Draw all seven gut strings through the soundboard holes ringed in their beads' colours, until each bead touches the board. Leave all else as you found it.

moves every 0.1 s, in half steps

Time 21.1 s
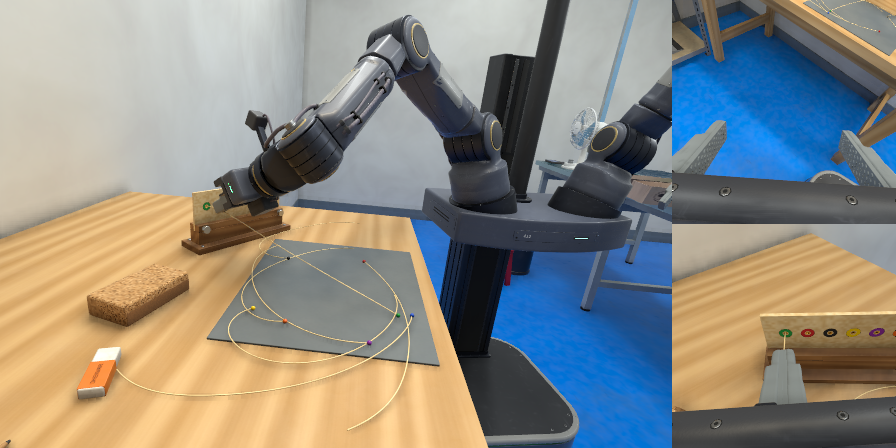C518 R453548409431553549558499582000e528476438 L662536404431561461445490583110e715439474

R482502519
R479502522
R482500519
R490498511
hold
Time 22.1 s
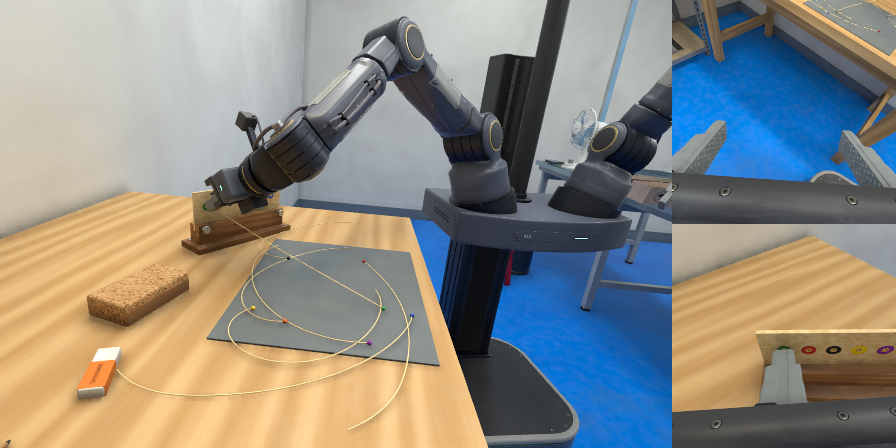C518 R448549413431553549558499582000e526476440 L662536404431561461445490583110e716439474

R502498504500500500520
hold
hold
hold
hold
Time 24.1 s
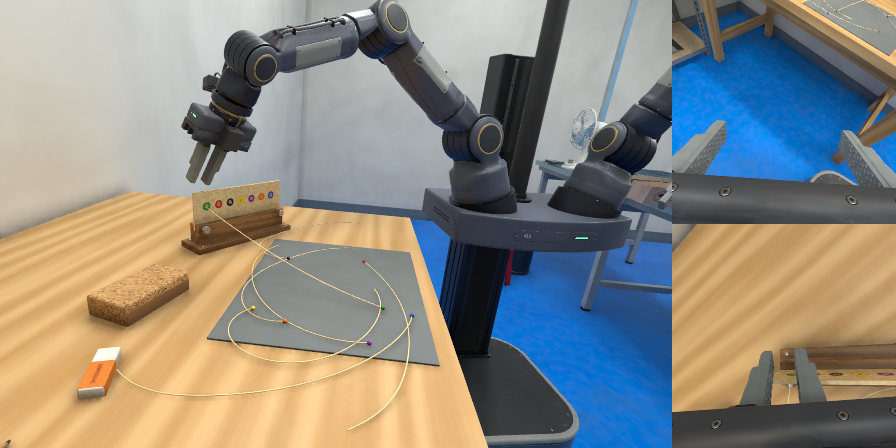C518 R441540420458591506561523575020e522463465 L662536405430560461445490583110e716439474

R498542505486500493500
R503542503490500493500
R503536503494500496500
R503528501
R503518503
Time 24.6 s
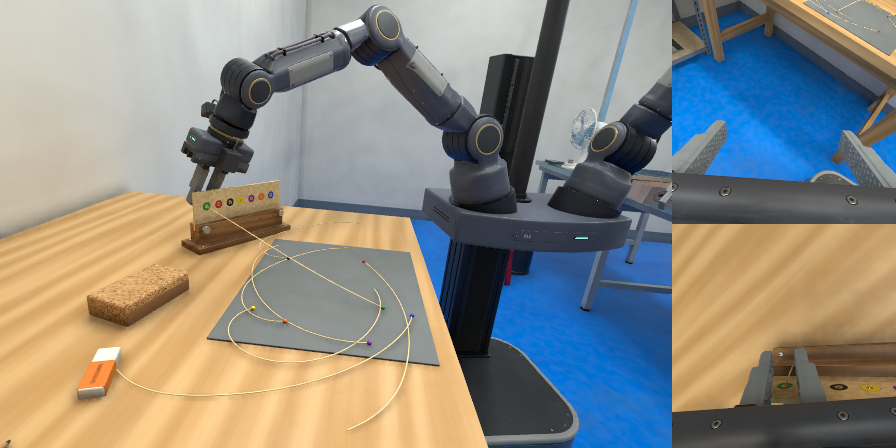C518 R441551420461592500562526574020e519467467 L662536404431561461445490583110e715439474

hold
hold
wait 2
R501498502
R501498502500500500480
hold
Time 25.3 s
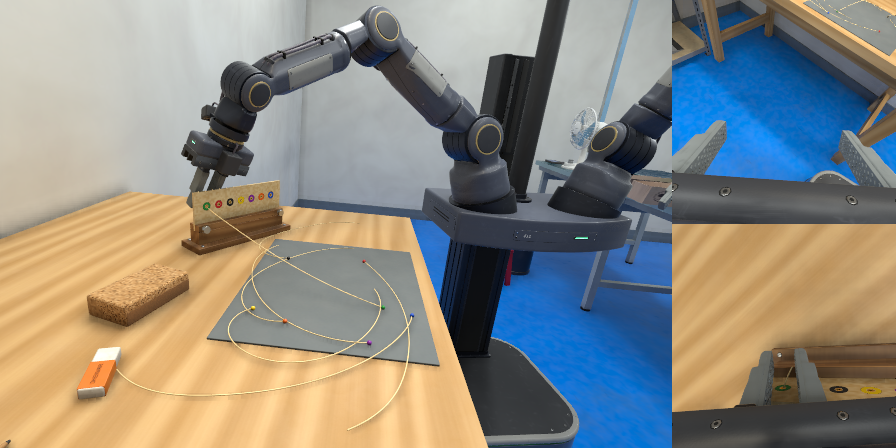C518 R441551420461592500562526574020e519467467 L662536404431561461445490583110e715439474

hold
hold
hold
hold
hold
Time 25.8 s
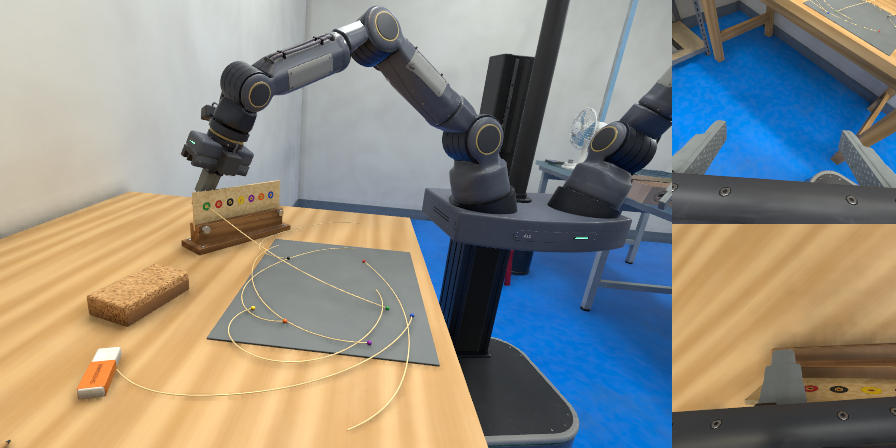C518 R441551420461592500562526574000e519467467 L662536404431561461445490583110e715439474

hold
R492494512501500502500
R476490530504498505500
R465486549510498507500e491506515
R462484561513498509500
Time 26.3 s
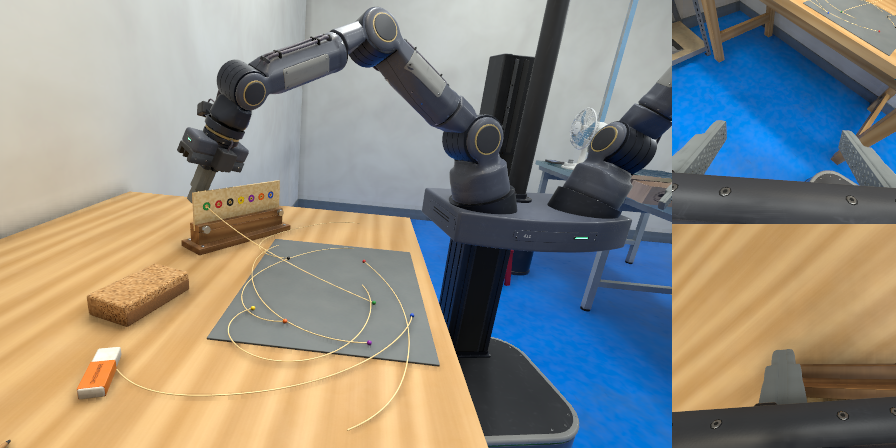C518 R436550426459591503561525576000e518468469 L662536405431561461445490583110e716439474

R461484574517498512500
R464484586523496516500
R468486594526496519500
R469486597526496519500
R469488597525496517500
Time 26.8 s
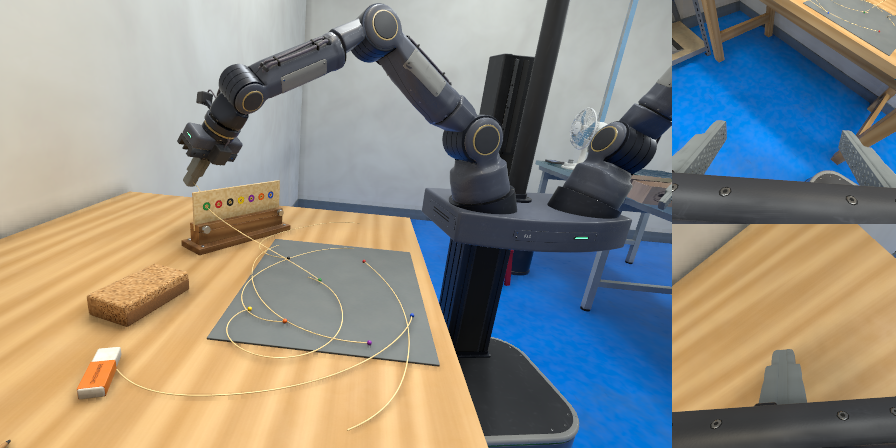C518 R426546449446582520555517582000e520465472 L662536404431561461445490583110e716439474

R468490595523496516500
R467492592520496515500
R465496593519496513500
R462498592518496511500e488512517
R461500588517498512500e484516518
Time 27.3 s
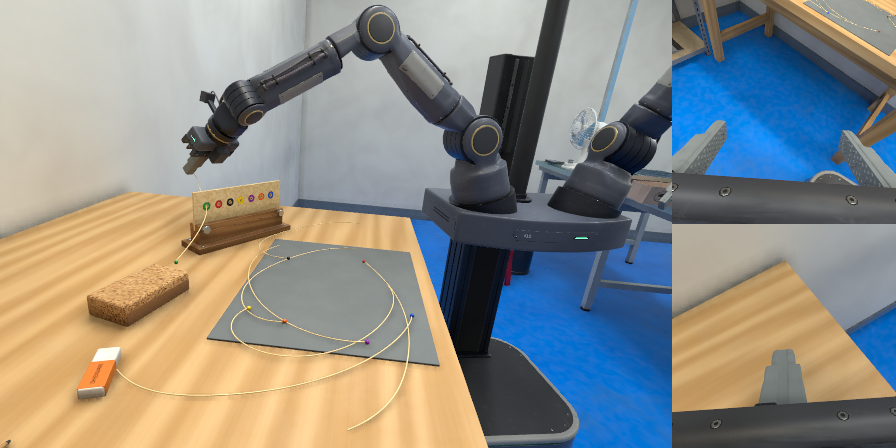C518 R416546474435569532550507586000e519465475 L662536404431561461445490583110e715439474

R461502588515498513500
R461504588514498511500
R466504576512498508500
R472502561510498507500
R482502539
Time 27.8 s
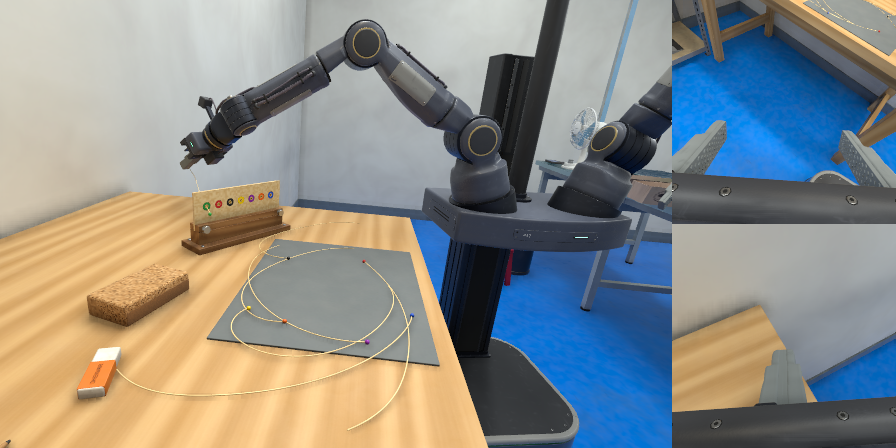C518 R406547495429559539548500588000e514471479 L662536405431560461445490583110e716439474

R495498518502500504500
R502498504501500502500
hold
hold
hold
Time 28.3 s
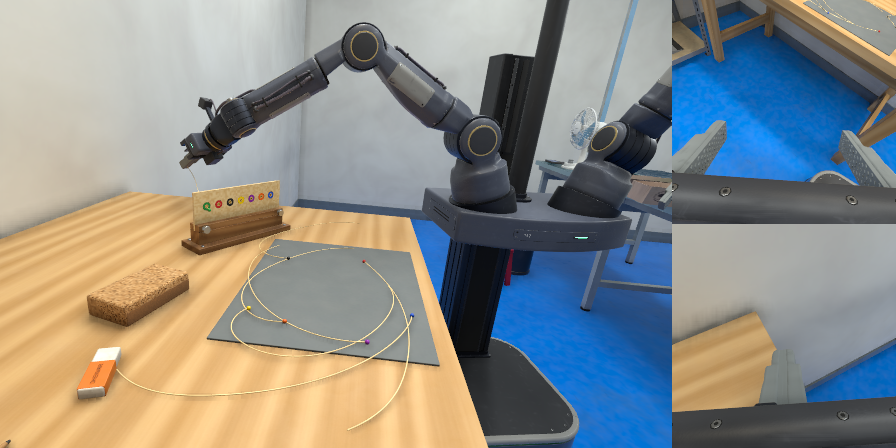C518 R405547497428557539548500588000e514472479 L662536405431560461445490583110e716439474

hold
R499498507
R495498513
R494498516
R496498515
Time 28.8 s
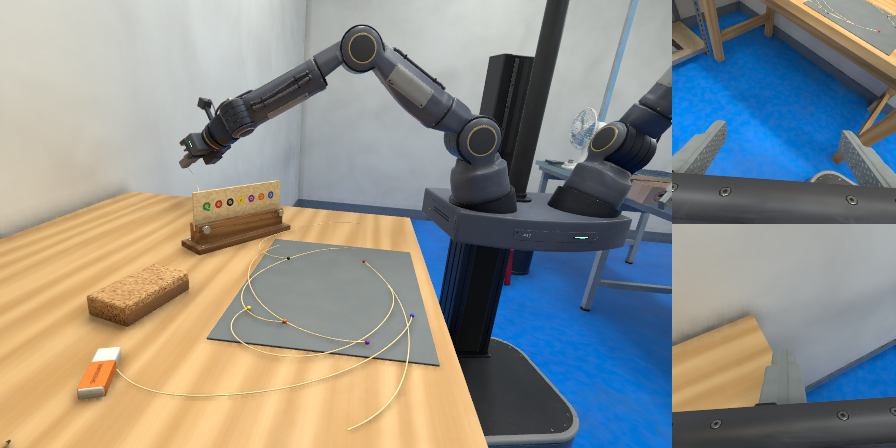C518 R404547500428558539548500588000e513472480 L662536405431561461445490583110e716439474

R496496515
R496496515
R496498515
R493498514
R493498514
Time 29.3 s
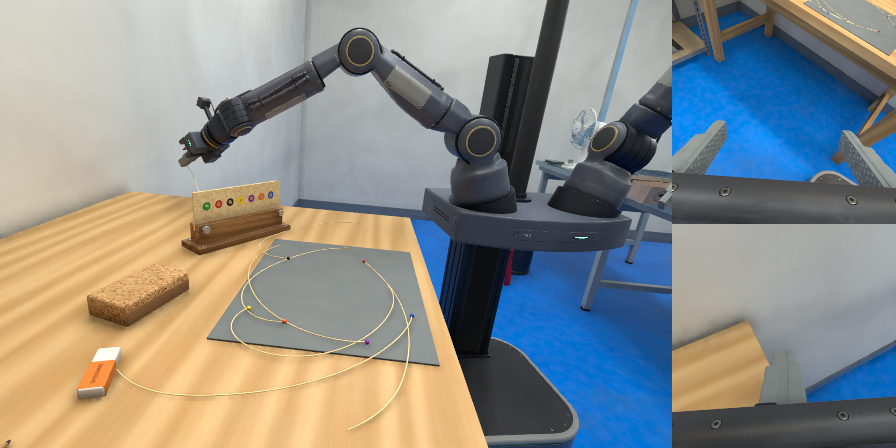C518 R402547503428557539548500588000e512474482 L662536405431560461445490583110e716439474

R496498515
hold
hold
hold
R501498502
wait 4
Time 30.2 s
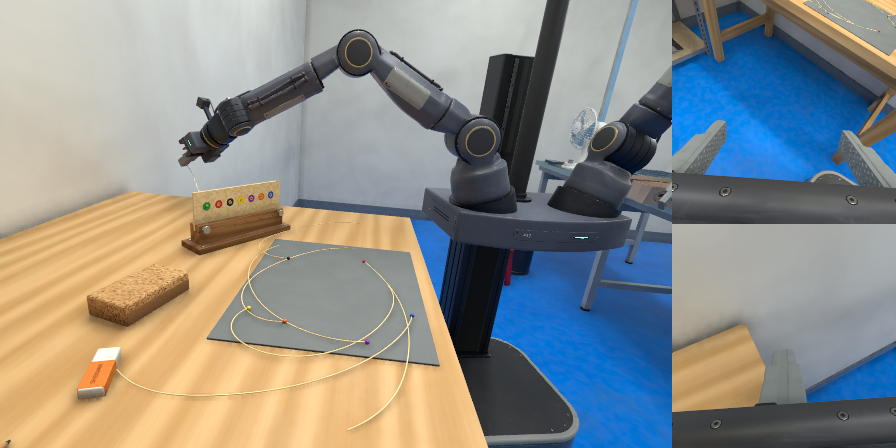C518 R402547505428557539548500588000e512474483 L662536405431560461445490583110e716439474

hold
hold
hold
hold
hold
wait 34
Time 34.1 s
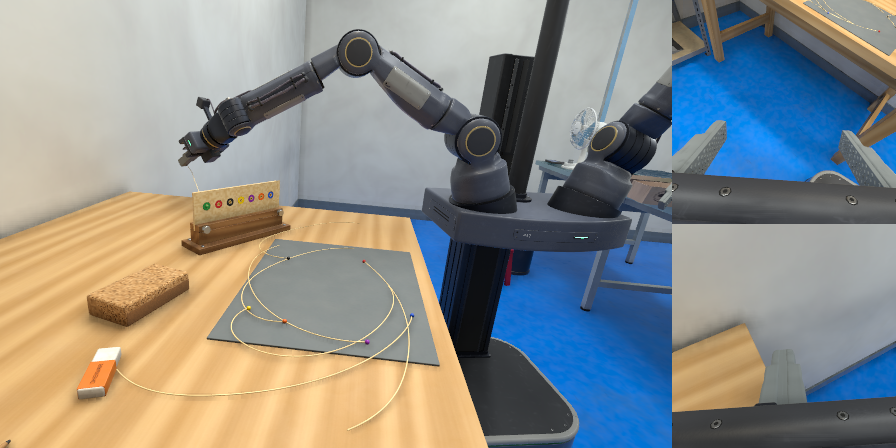C518 R402547505428557539548500588000e512474483 L662536405431561461445490583110e716439474

hold
hold
hold
hold
hold
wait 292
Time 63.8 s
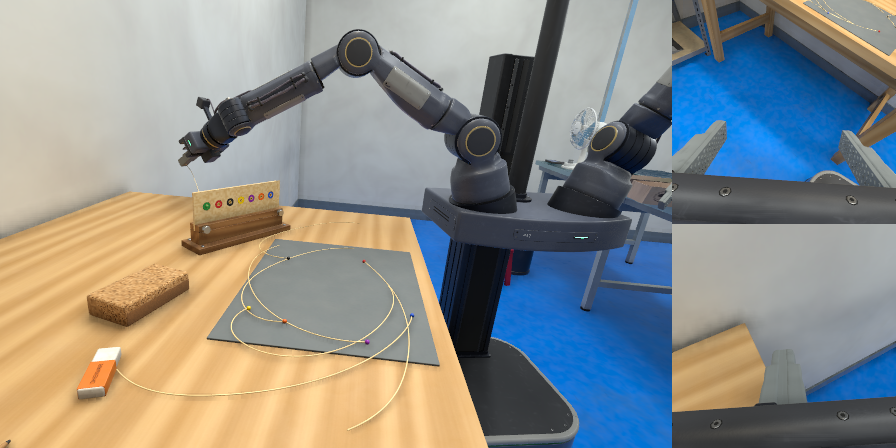C518 R402547505428557539548500588000e512474483 L662536405431560461445490583110e716439474

hold
hold
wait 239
R503498501500500500515
hold
hold
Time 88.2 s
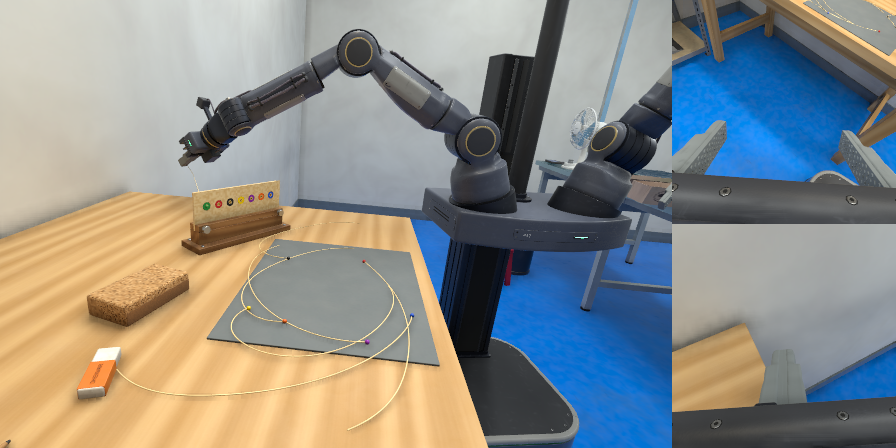C518 R402547505428558539548500588000e512474483 L662536405431560461445490583110e716439474

hold
R501498502
hold
hold
hold
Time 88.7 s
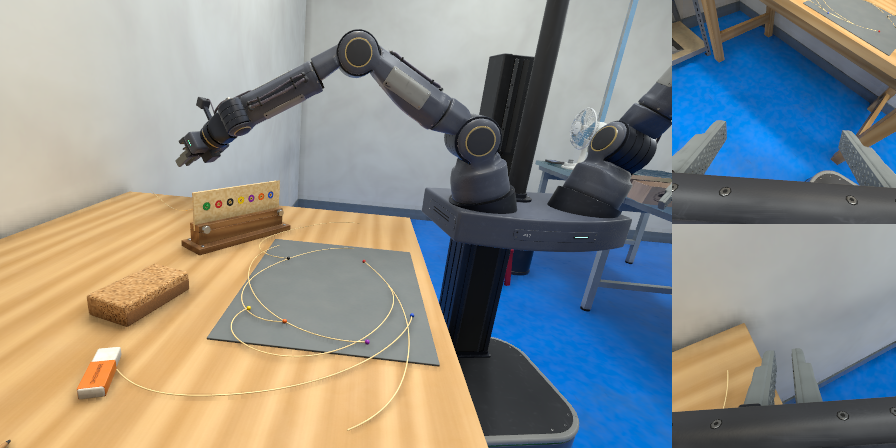C518 R402547505428557539548500588015e512474483 L662536405431560461445490583110e716439474

hold
R498480505
R492454512
R498434505500496500500
R513428485500492500500
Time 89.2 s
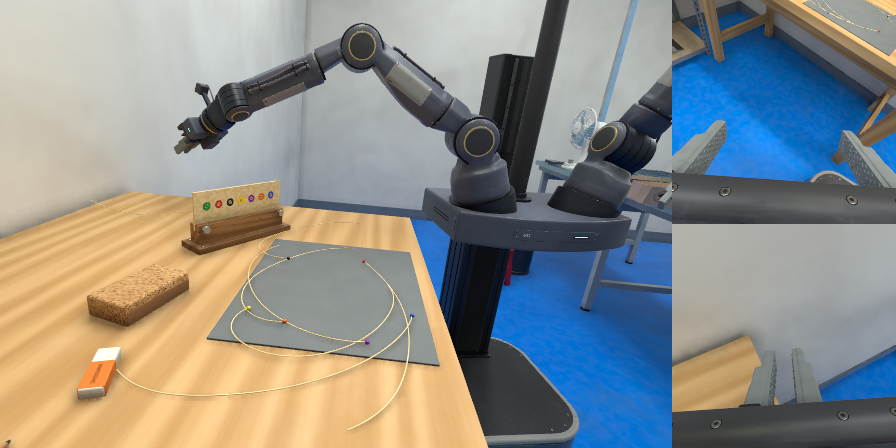C518 R401537505427557538546500589015e514471486 L662536405431560461445490583110e716439474

R531446453500488500500
R551476424500482500500
R562496409500480500500e543450470
R563500406500480500500e542458472
R562502409498482501500e539464474
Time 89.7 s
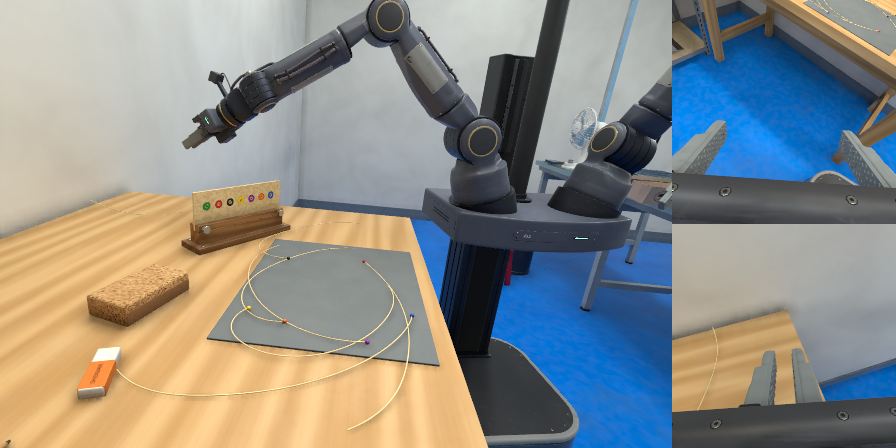C518 R415532483422557525530500595015e525457480 L662536405431561461445490583110e715439474

R564500408498482501500e536466477
R564500408500480500500e534470483
R564502408500480500500e530476489
R562502409500482500500
R562502409500482500500
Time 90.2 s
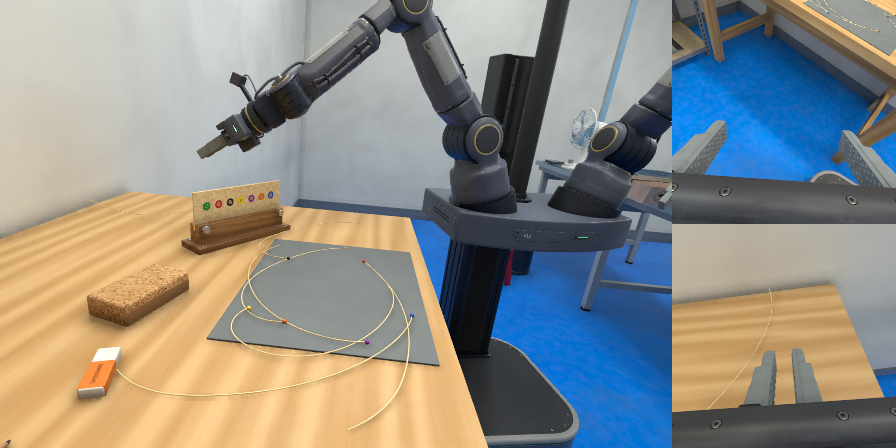C518 R432533457418557510513500599015e534449475 L662536405431561461445490583110e715439474

R563504406500480500500
R562504409500480500500
R565504405500480500500
R562504409500480500500
R565506405500480500500
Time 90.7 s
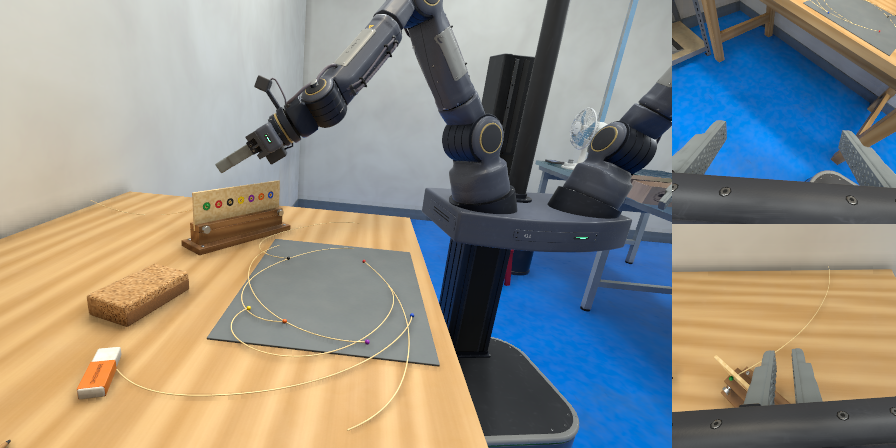C518 R449535430418556495494500600015e538447472 L662536404431561461445490583110e715439474

R564506408500480500500
R564508408498480501500
R562508409498480501500e491510484
R562508409500480500500
R564508408500480500500
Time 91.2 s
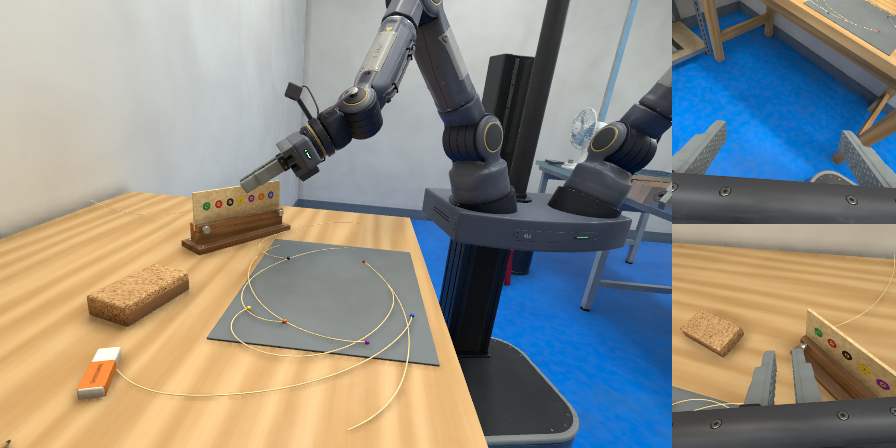C518 R466537404420556480475500597015e537449467 L662536404431561461445490583110e716439474

R565510405500480500500
R565510405500480500500
R565510405500480500500
R563512406498480501500
R563512406498480501500e489530457
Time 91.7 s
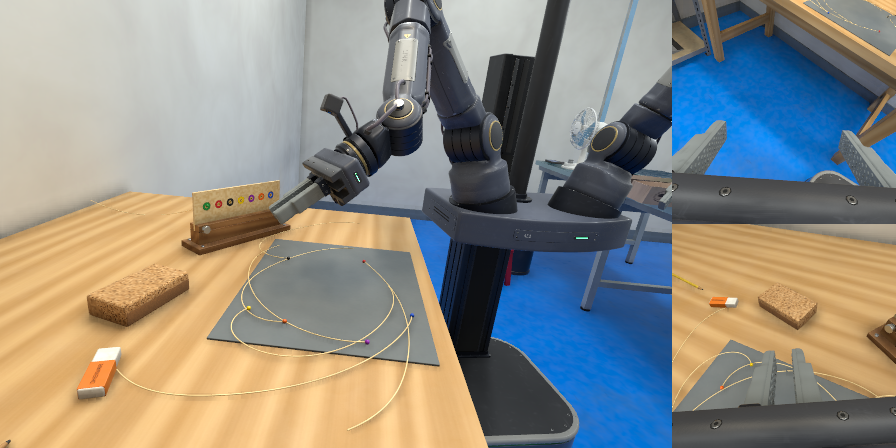C518 R483541378425556465458500591015e535454456 L662536404431561461445490583110e715439474

R563512410500480500500e491532456
R564512408500480500500e496532451
R566512407498480501500e500534447
R566514407498480501500e502536446
R564514408500480500500e507538447
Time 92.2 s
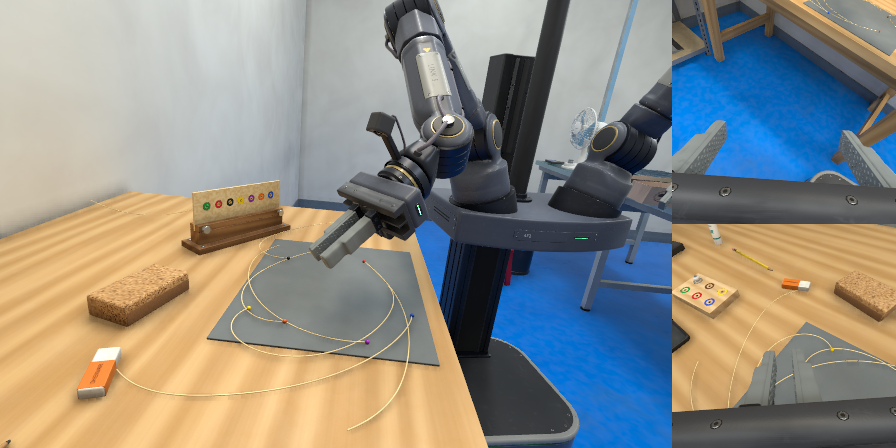C518 R501545351433556452441500581015e534463443 L662536404431561461445490583110e716439474

R564514408500480500500e511540447
R562514409498480501500e513542446
R562516409498480501500e517544444
R562520413500480500500e520546447
R549530434500484500500e515546456
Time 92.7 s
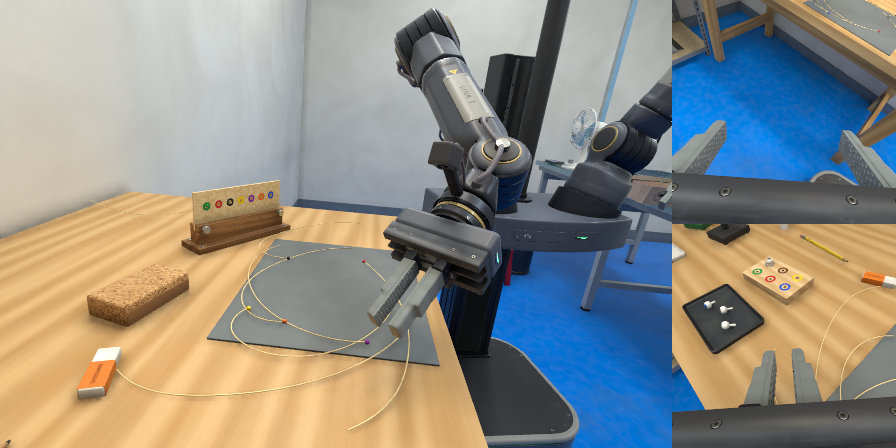C518 R517551326442556441428499569015e538475428 L662536404431561461445490583110e716439474

R526538466
R508532490
R502514499
hold
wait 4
R499498503
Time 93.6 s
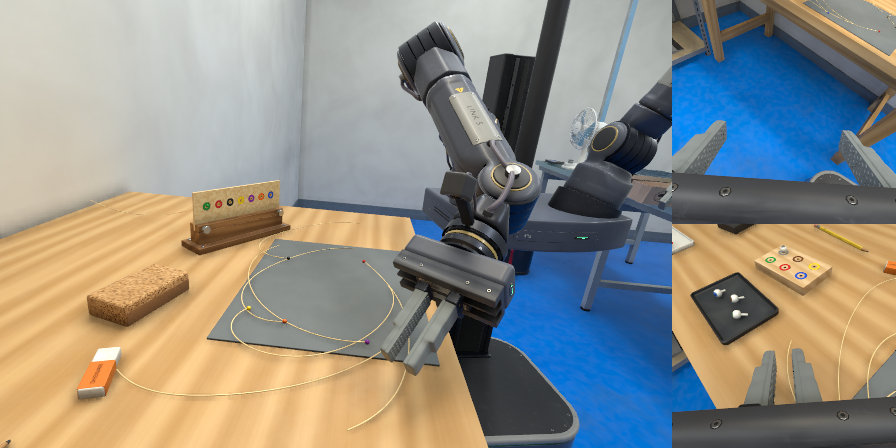C518 R519557323443556439427500568015e540481424 L662536405430560461445490583110e716439474

hold
hold
R498500501500498500500
R494514496
R488530492500496500500
R490534492
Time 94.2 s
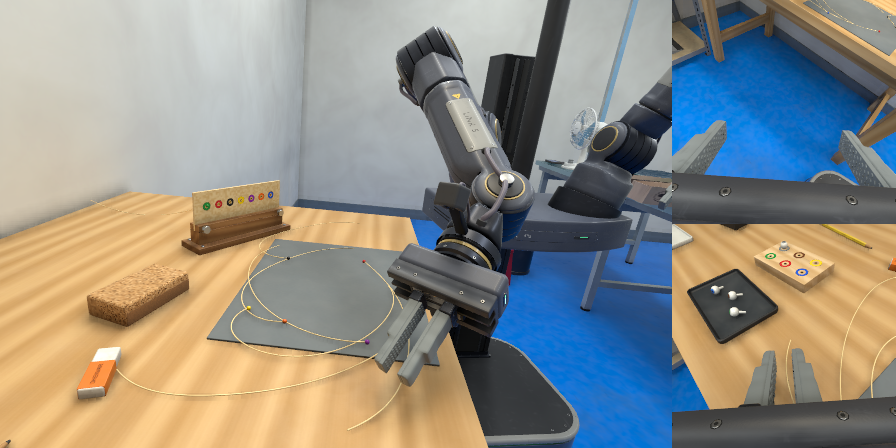C518 R517560322444556439426500567015e539483423 L662536404430560461445490583110e716439474

R490532493498498501500
R494518496
hold
hold
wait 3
R503496501
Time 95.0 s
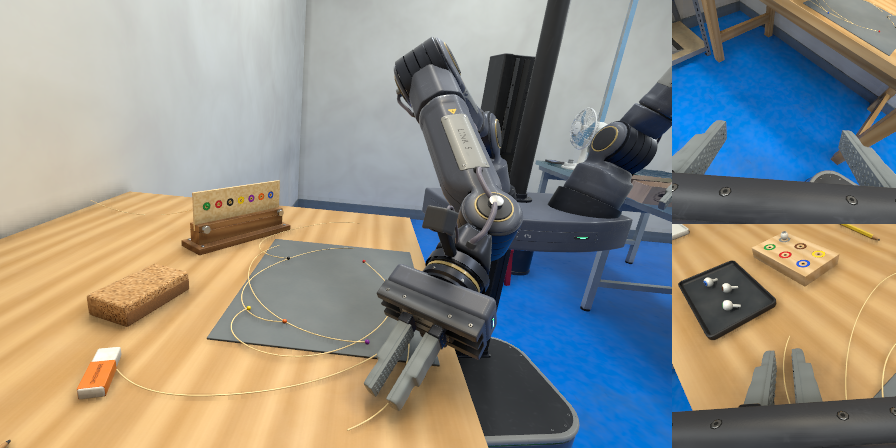C518 R516565321445555438425500566015e539487421 L662536405430560461445490583110e716439474

hold
hold
hold
R501500502
R501502502
R501506502
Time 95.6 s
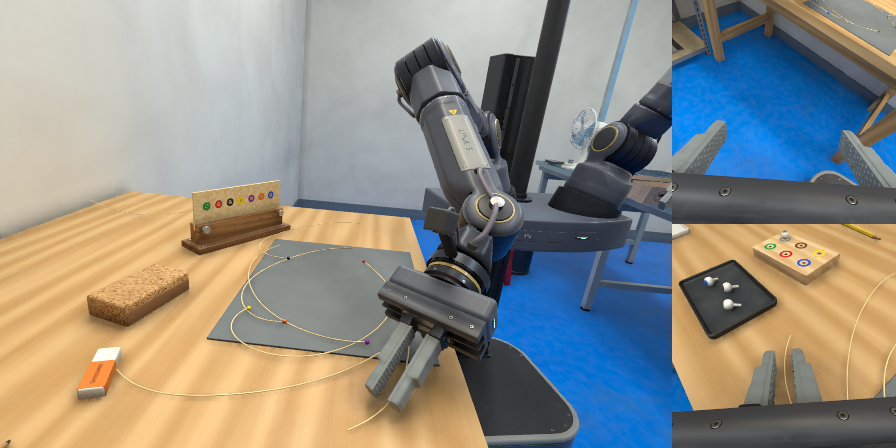C518 R516565321445555438425500566015e539487421 L662536404430560461445490583110e716439474

R501506502
R501506502
R501506502
R501506502
R501506502
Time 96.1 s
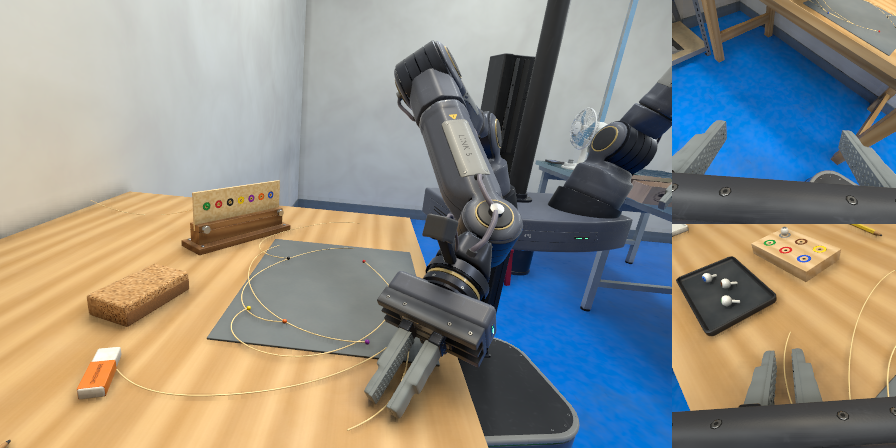C518 R516567321445555437425500566015e539488420 L662536405430560461445490583110e716439474

R501498502
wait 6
R501500502
hold
hold
R501500502502500499485
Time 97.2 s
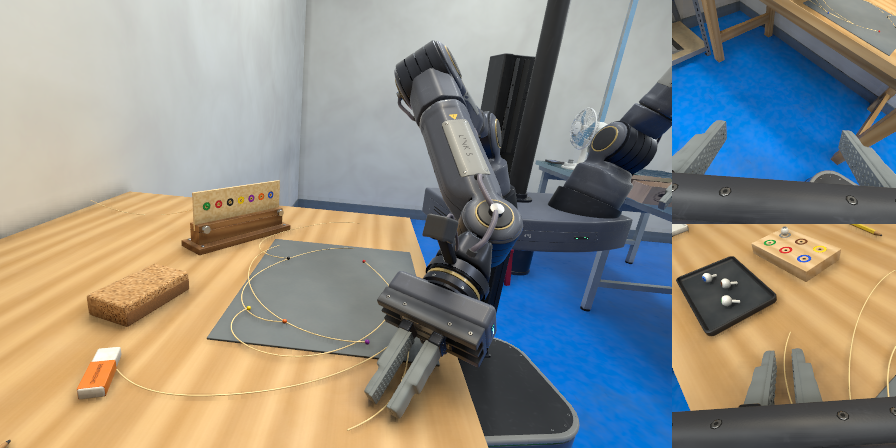C518 R516567321445555438425500566015e539488420 L662536405430560461445490583110e716439474

hold
hold
hold
R497500503500500500500
hold
